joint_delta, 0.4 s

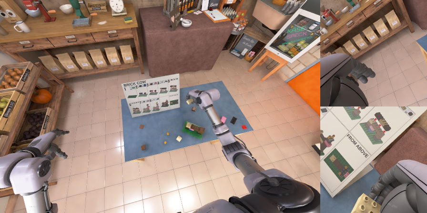R joints 9 27 93 32 -65 -7, 532 -418 112, 0 0 -100, 99 15 0, 26, tips 15 25 124, 22 66 125, 5 66 125, -12 42 56, -27 39 52. L joints 11 36 130 32 -97 22, 470 365 307, 0 0 -100, -100 0 0, 96, tips 15 12 123, 26 -105 124, 5 -106 125, -16 -106 122, -40 -102 103. Torso joints 528. Base. Head -23 62. Camera 219 -25 842, 43 -18 -88, -39 -92 0

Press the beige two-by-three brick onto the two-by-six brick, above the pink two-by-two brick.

R502482528383472663485t504532489i499482494m500485494r500500500l500501499 B500500500 E501500
